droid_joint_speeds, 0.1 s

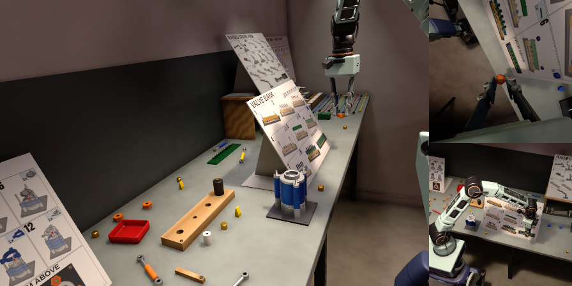R joints 45 39 -24 90 18 56 -153, 292 -476 158, 0 0 -100, 98 -19 0, 25. Torso joints 392. Base. Camera 169 582 411, 50 -80 -31, -86 -49 -12

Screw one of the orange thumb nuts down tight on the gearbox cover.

[0.01, 0.03, 0.00, -0.03, 0.00, 0.01, 0.00, 1.00, 0.000, -0.003, 0.168, 0.00]
